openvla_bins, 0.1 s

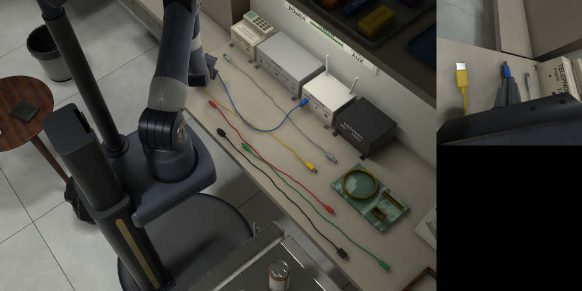R -32 -296 1871, 16 -30 94, 38 -86 -34, 2. Camera 1418, -9 -55 -83

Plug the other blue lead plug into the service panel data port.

128 127 127 129 116 136 58
